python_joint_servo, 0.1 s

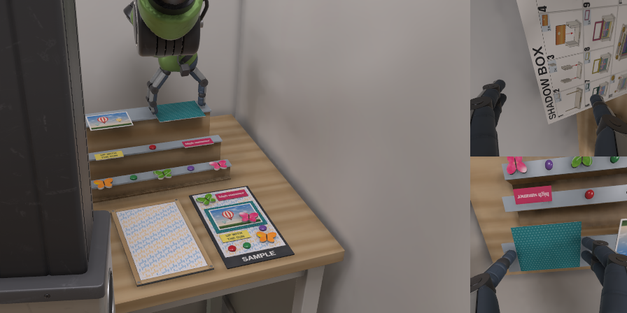R joints -5 35 47 -40 -78 -92, 676 -233 127, 0 0 -100, -25 97 0, 102, tips 0 -60 145, 12 59 147, -12 59 147. L joints 17 6 114 -13 -113 -19, 554 395 285, 67 23 -71, -74 9 -66, 126, tips 0 75 145, 12 -74 147, -12 -74 147. Torso joints 788. Camera -584 -170 740, 85 -14 -51, -13 -99 5
right.servo_j([-0.095, 0.605, 0.827, -0.703, -1.365, -1.600])
right.gripper.move(0.102)
right.move_thumb(0.000, -0.060, 0.145)
right.move_index(0.012, 0.059, 0.147)
right.move_middle(-0.012, 0.059, 0.147)
left.servo_j([0.301, 0.102, 1.991, -0.234, -1.976, -0.325])
left.gripper.move(0.126)
left.move_thumb(0.000, 0.075, 0.145)
left.move_index(0.012, -0.074, 0.147)
left.move_middle(-0.012, -0.074, 0.147)
torso.move(0.788)

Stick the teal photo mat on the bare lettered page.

right.servo_j([-0.094, 0.628, 0.753, -0.711, -1.324, -1.565])
right.move_thumb(0.000, -0.060, 0.146)
